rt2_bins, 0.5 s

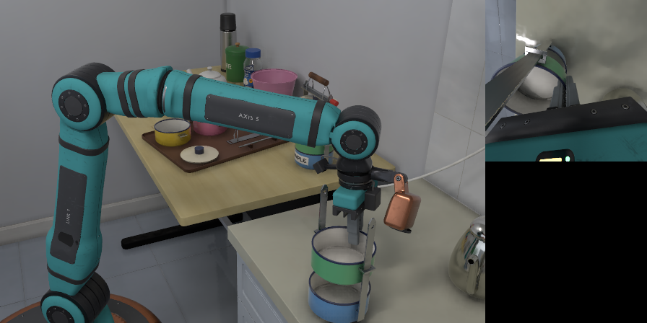R 674 -334 132, 6 -5 -100, 70 71 0, 4. Base. Camera 286 -1158 753, 17 87 -45, 98 -20 -1

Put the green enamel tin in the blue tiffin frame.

0 128 128 107 128 128 128 255 128 128 128
